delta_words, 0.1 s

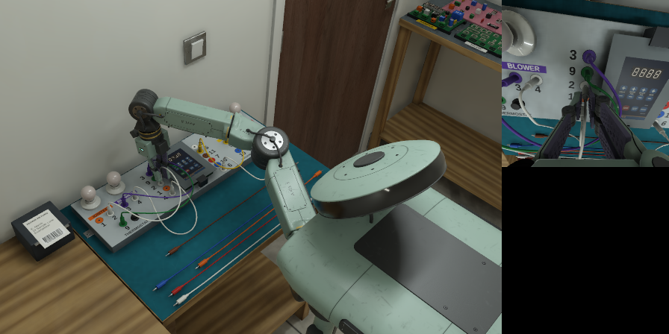R -219 1178 1151, 12 99 -9, 63 0 78, 11. Base. Camera 2112, 3 70 71, 100 -5 0

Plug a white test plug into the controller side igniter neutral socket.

R down 8 tipaway 0 close 5 B500500500
